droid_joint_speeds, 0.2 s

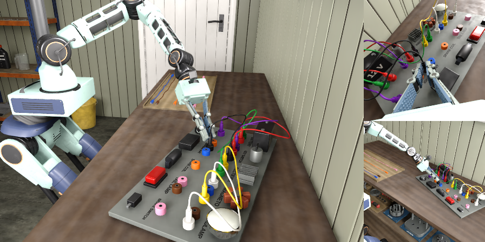R joints -39 62 -63 106 38 12 31, 608 -235 62, 36 -66 -66, -87 -49 2, 10. Torso joints 267. Base. Camera 600 -1015 446, -8 91 -40, 100 9 0

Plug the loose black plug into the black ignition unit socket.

[0.05, 0.04, 0.07, -0.03, 0.04, 0.00, 0.03, 1.00, -0.001, 0.000, 0.000, 0.00]
